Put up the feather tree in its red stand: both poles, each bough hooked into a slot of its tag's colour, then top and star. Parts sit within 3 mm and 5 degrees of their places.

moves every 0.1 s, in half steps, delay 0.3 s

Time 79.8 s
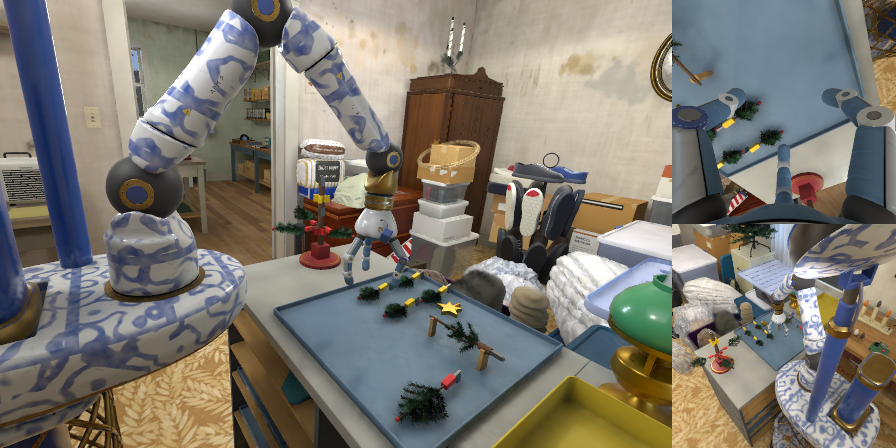C517 R523579412495600495412499547095t500444647i548528647m452527646e471460397

R538530377501544494500e531526458
R536530378501544494500e532530452
R534530385503542493500
R525524411503532493500
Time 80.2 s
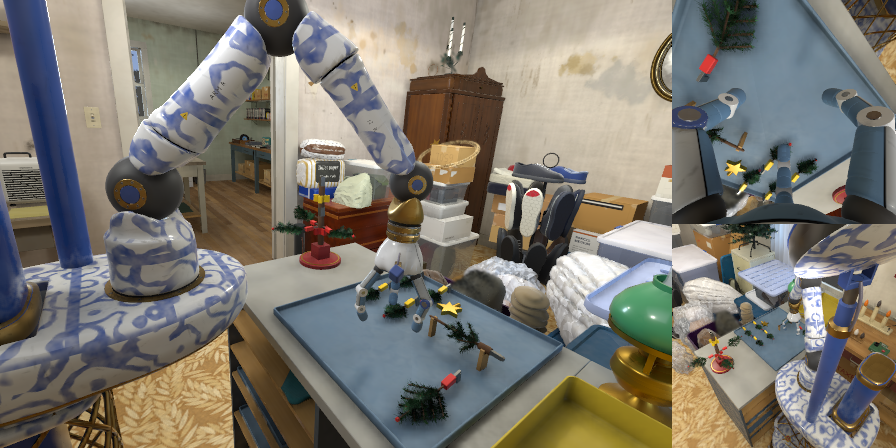C517 R531585386495600497431499573095t500444647i548528647m452527646e478465387

R517518441501522494500
R509508471
hold
R500498500499500498500
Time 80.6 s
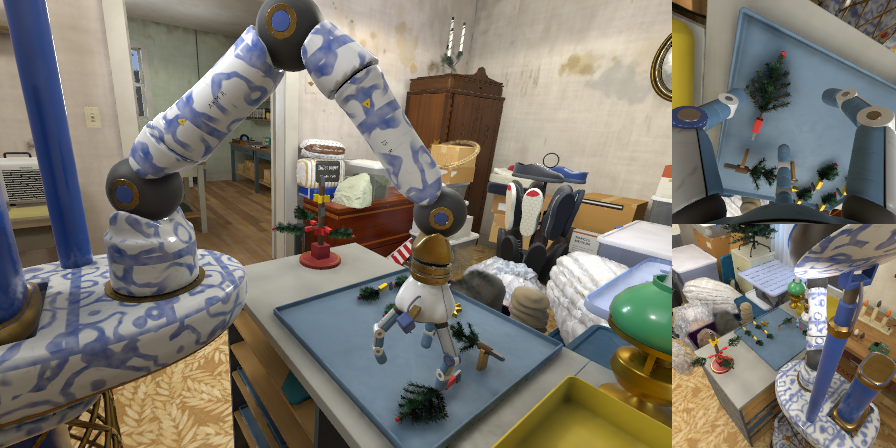C517 R538591363498600500455499589095t500444647i548528647m452527646e484471377

hold
R501500502
R501508502
R501518502
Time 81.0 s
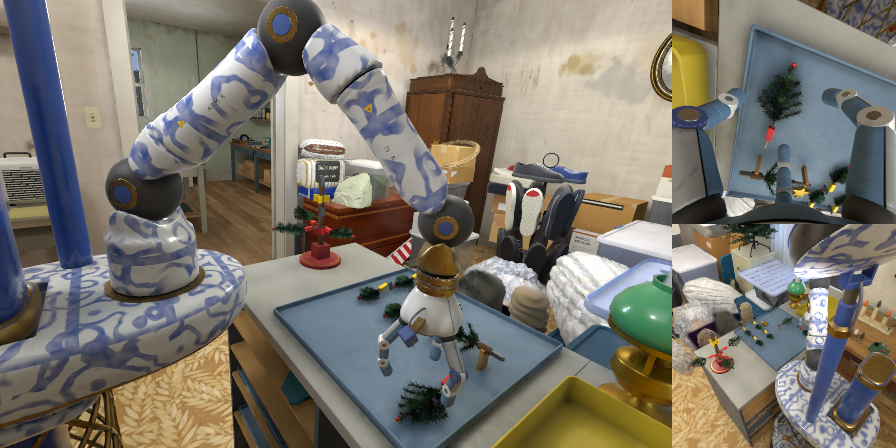C517 R540592360500600500459500591095t500444647i548528647m452527646e485472375

R502532503
R503542505
R505546504
R502546503
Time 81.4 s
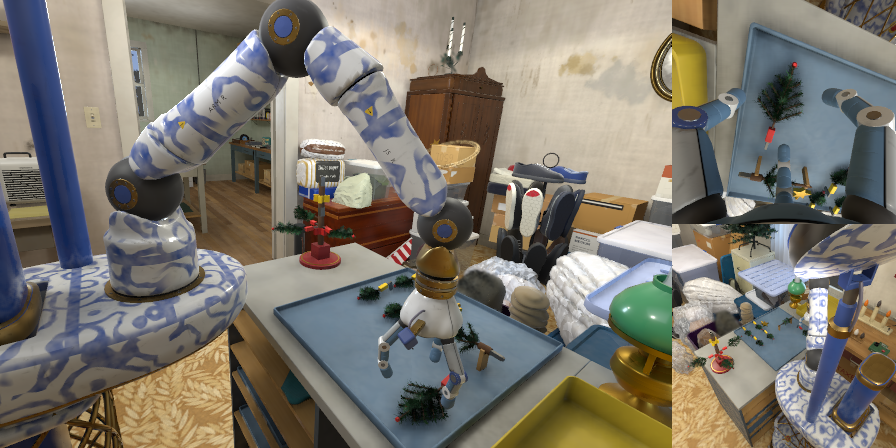C517 R540594360500600500459500591095t500444647i548528647m452527646e486473375

R500538500
R500524500
R500512500
hold
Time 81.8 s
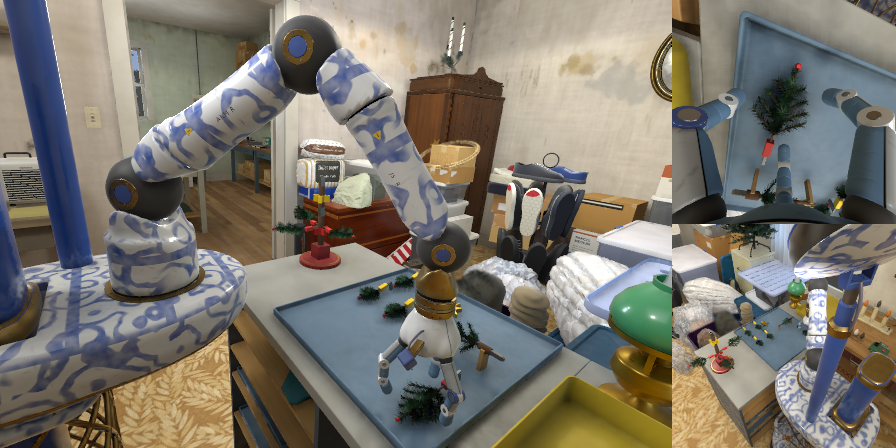C517 R541604361500600500459500591095t500444647i548528647m452527646e490479374

hold
Rt500504500i498499500m503498500
Rt500506500i496497500m505497500
hold
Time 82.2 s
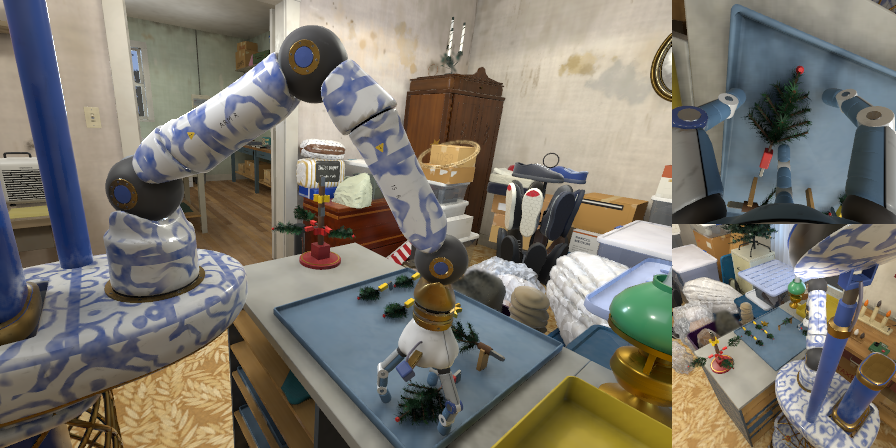C517 R541607361500600500459500591095t500444647i548528647m452527646e492481374

Rt500505500i496497500m505497500
Rt500504500i496498500m505497500
Rt500504500i496498500
Rt500499500i496498500m501500500
Rt500499500i496498500
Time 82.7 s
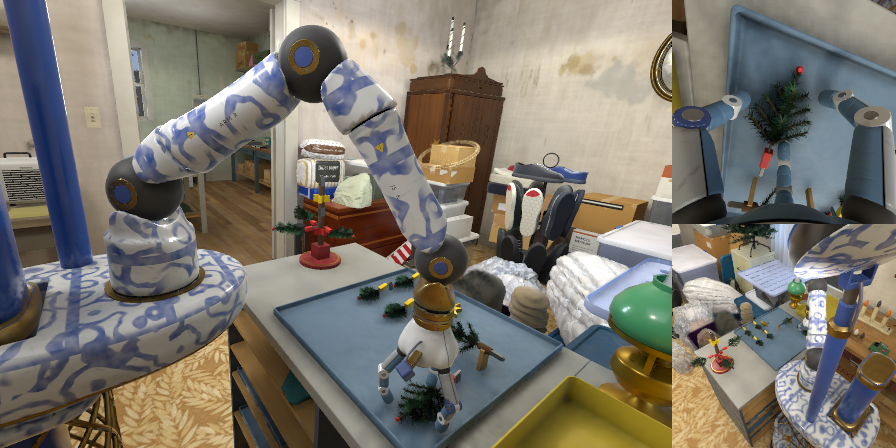C517 R541607361500600500459500591084t500450647i544525647m457525646e492481374

Ri496497500m499500500
Ri496497500
Ri499500500
Rt500504500i496498499m505497500
Rt500508499i492496498m510494499
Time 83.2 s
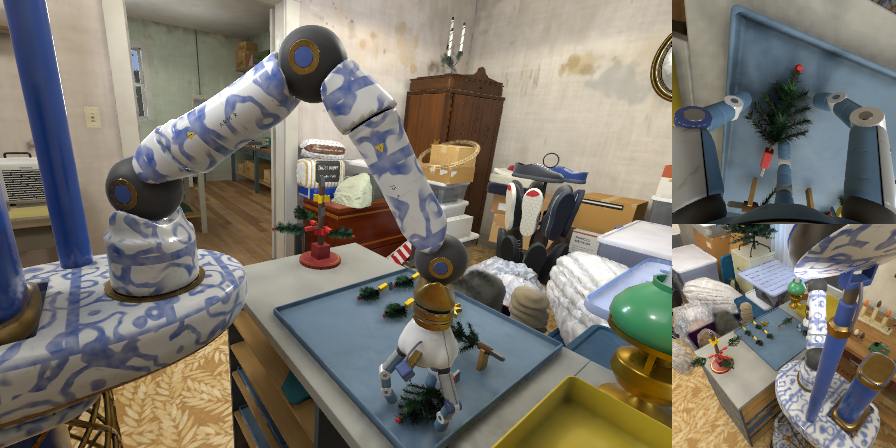C517 R541607361500600500459500591079t500451647i539522647m459524646e492481374

Ri492495498
Rt500508499i491495499m510494499
hold
R500496500
R500482500
R500464500
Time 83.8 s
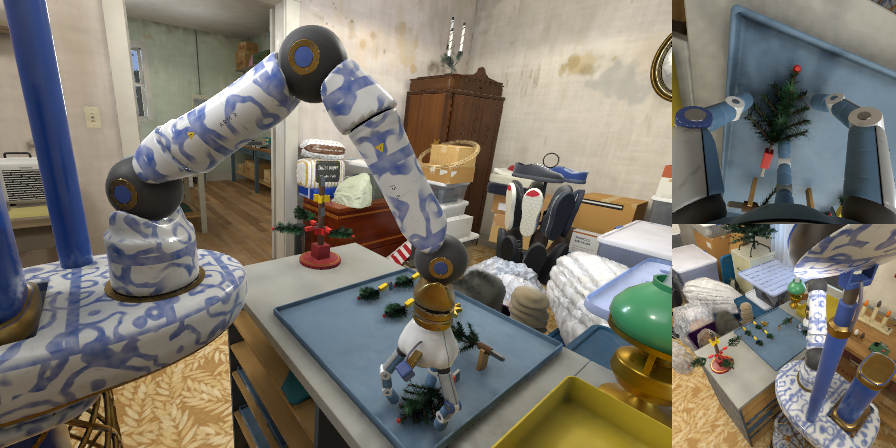C517 R541607361500600500459500591075t500452646i537521646m460524647e492481374

R500440500
R500424500
R498430501
R498450501
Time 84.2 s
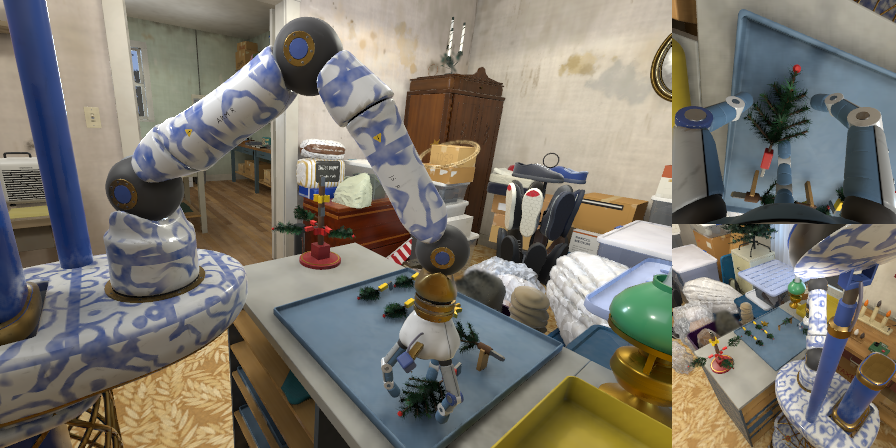C517 R541602361500600500459500591074t500452646i536521647m460523647e490479374

R500474500e491490509
hold
hold
hold
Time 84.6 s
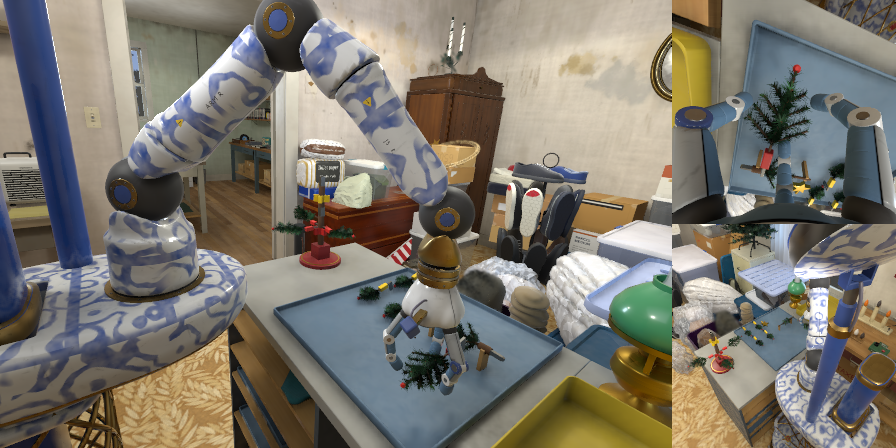C517 R540589361501600500459500591074t500452646i536521647m460523647e484471375

R498492521498512501500
R493484549498526501500
R488474587497544502500i492495498m508493498
R484468612495558503500
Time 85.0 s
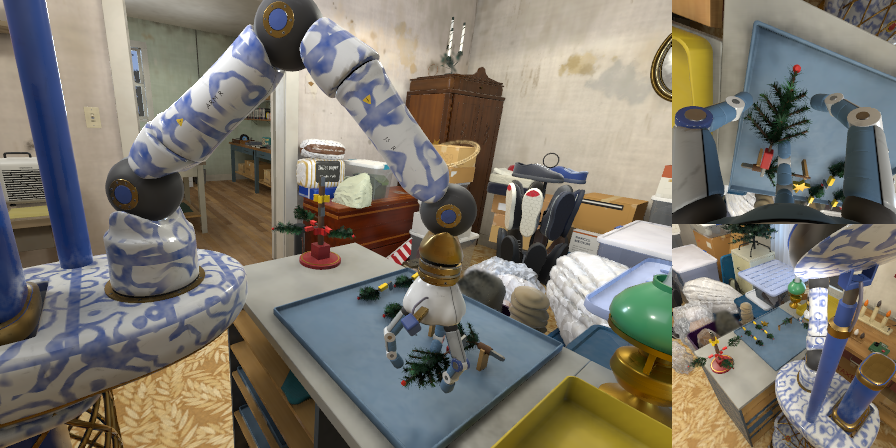C517 R540589361500600500460500592074t500452646i536521647m460523647e484471376

R484466629495566503500
R482468630496570505500
R482466630496572508500
R482466630496574508500
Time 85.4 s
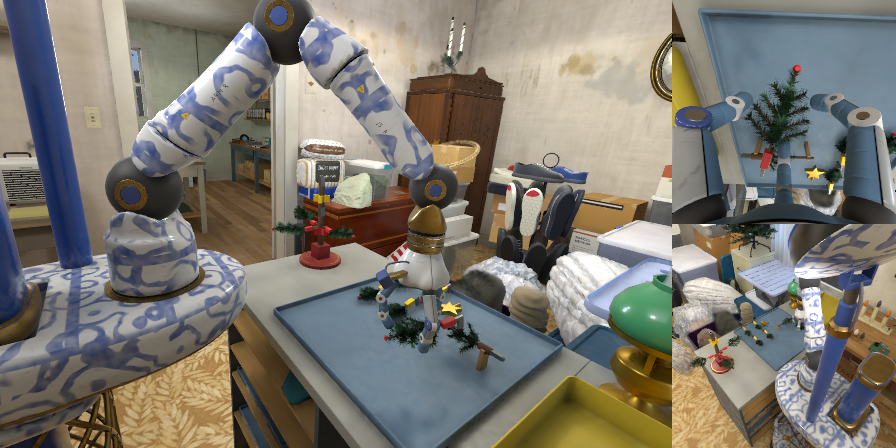C517 R538583380498600497493503600074t500452646i536521647m460523646e480467388

R484464632495574506500
R482464630495574506500
R481462629495574506500
R480460627493574505500e475514565
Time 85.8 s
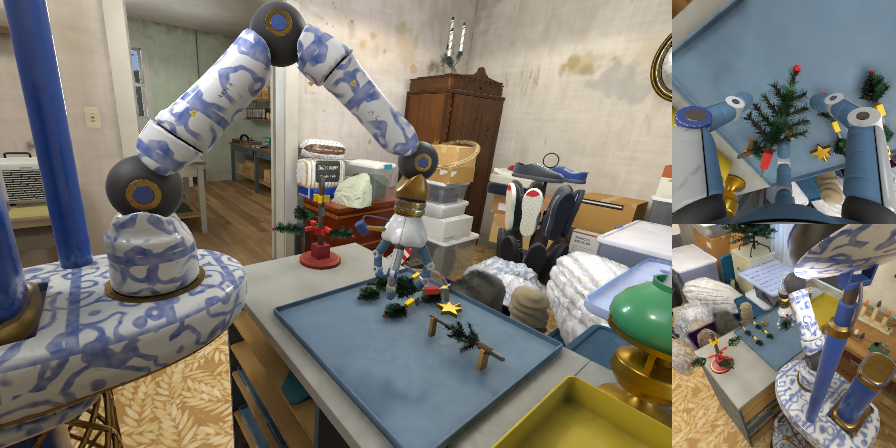C517 R534576407492600496544507589074t500452646i536521647m460523646e475465405

R480458627492574503500
R480458627492574503500
R480460627493574500500
R480462627494574499500
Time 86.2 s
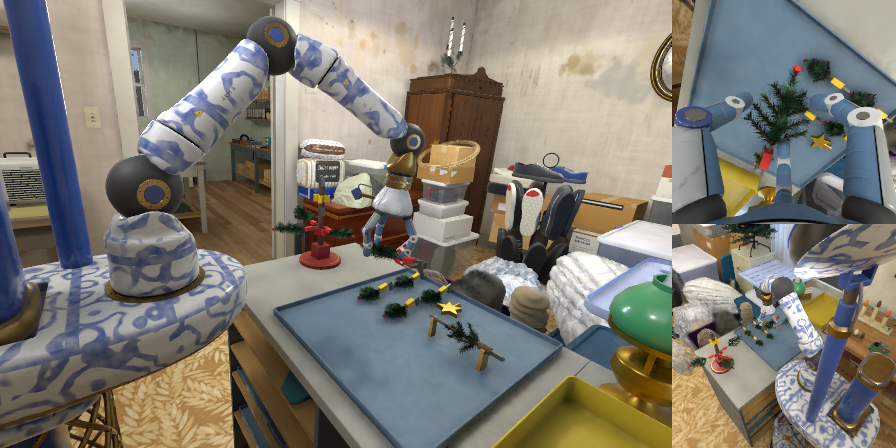C517 R530568434486599497583514554074t500452646i536521647m460523646e470467419

R480466630495574496500
R482470630495574493500
R481480632497574490500
R480488634502576486500
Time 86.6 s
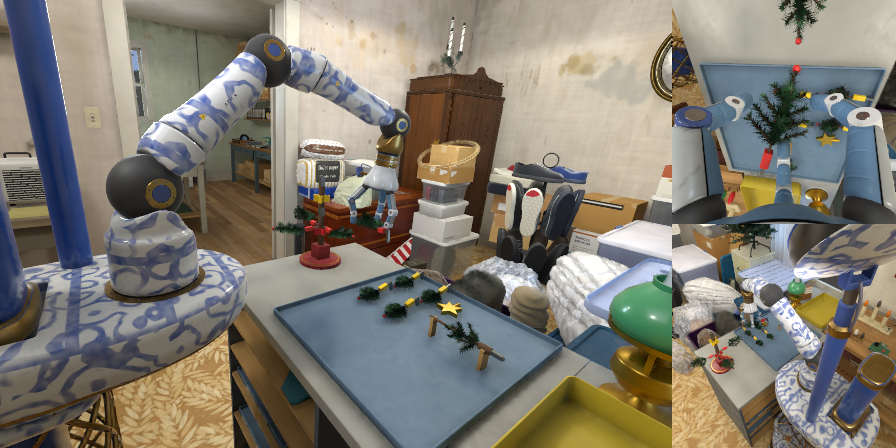C517 R526559461484599499599516503074t500452646i536521647m460523646e465472431

R482502633506576484500
R482514630510572483500
R485528624514568482500i493494498m509494499
R485536616516562481500
